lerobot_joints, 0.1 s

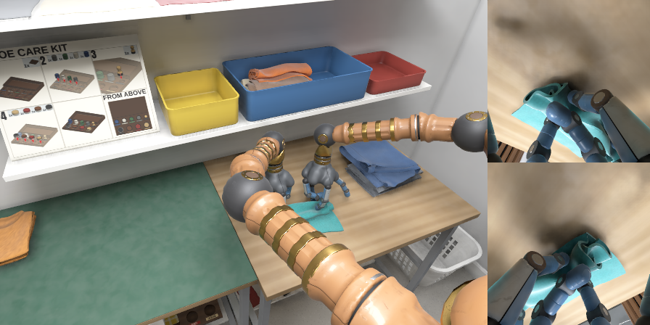R joints 14 84 -111 60 107 -73 -136, 770 -43 33, -19 8 -98, -98 2 19, 10, tips 0 -12 180, 139 0 161, -1 17 182, 22 0 137. L joints 18 82 -108 57 103 -76 -145, 797 107 30, -18 -6 -98, 98 -3 -18, 8, tips 0 11 180, 140 0 161, 0 -16 182, 23 0 138. Torso joints 341. Base. Camera 85 512 920, 72 -27 -64, -35 -94 1
{"right_j1.pos": 14.4, "right_j2.pos": 84.2, "right_j3.pos": -111.0, "right_j4.pos": 60.1, "right_j5.pos": 106.9, "right_j6.pos": -73.5, "right_j7.pos": -136.2, "right_grip.pos": 5, "right_thumb_x.pos": 0.0, "right_thumb_y.pos": -12.3, "right_thumb_z.pos": 179.5, "right_index_x.pos": 138.6, "right_index_y.pos": -0.2, "right_index_z.pos": 161.3, "right_middle_x.pos": -1.0, "right_middle_y.pos": 17.0, "right_middle_z.pos": 181.8, "right_ring_x.pos": 22.4, "right_ring_y.pos": -0.2, "right_ring_z.pos": 137.4, "left_j1.pos": 18.0, "left_j2.pos": 82.4, "left_j3.pos": -108.3, "left_j4.pos": 56.6, "left_j5.pos": 103.1, "left_j6.pos": -76.2, "left_j7.pos": -144.6, "left_grip.pos": 4, "left_thumb_x.pos": 0.0, "left_thumb_y.pos": 11.5, "left_thumb_z.pos": 179.5, "left_index_x.pos": 139.7, "left_index_y.pos": 0.0, "left_index_z.pos": 161.0, "left_middle_x.pos": 0.3, "left_middle_y.pos": -16.5, "left_middle_z.pos": 181.8, "left_ring_x.pos": 22.8, "left_ring_y.pos": 0.1, "left_ring_z.pos": 137.5, "t1.pos": 341.4, "forward.pos": 0.0, "left.pos": 0.0, "turn_left.pos": 0.0}

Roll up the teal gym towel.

{"right_j1.pos": 15.3, "right_j2.pos": 84.8, "right_j3.pos": -111.5, "right_j4.pos": 62.8, "right_j5.pos": 105.4, "right_j6.pos": -71.7, "right_j7.pos": -134.3, "right_grip.pos": 0, "right_thumb_x.pos": 0.0, "right_thumb_y.pos": -3.3, "right_thumb_z.pos": 174.8, "right_index_x.pos": 139.7, "right_index_y.pos": -0.2, "right_index_z.pos": 160.3, "right_middle_x.pos": 0.1, "right_middle_y.pos": 9.5, "right_middle_z.pos": 178.6, "right_ring_x.pos": 22.4, "right_ring_y.pos": -0.2, "right_ring_z.pos": 137.6, "left_j1.pos": 19.1, "left_j2.pos": 83.0, "left_j3.pos": -108.6, "left_j4.pos": 59.4, "left_j5.pos": 101.8, "left_j6.pos": -74.6, "left_j7.pos": -142.8, "left_grip.pos": 0, "left_thumb_x.pos": 0.0, "left_thumb_y.pos": 3.2, "left_thumb_z.pos": 175.1, "left_index_x.pos": 139.8, "left_index_y.pos": 0.0, "left_index_z.pos": 161.2, "left_middle_x.pos": 0.3, "left_middle_y.pos": -10.3, "left_middle_z.pos": 178.8, "left_ring_x.pos": 22.6, "left_ring_y.pos": 0.1, "left_ring_z.pos": 137.8, "t1.pos": 341.0, "forward.pos": 0.0, "left.pos": 0.1, "turn_left.pos": 0.0}
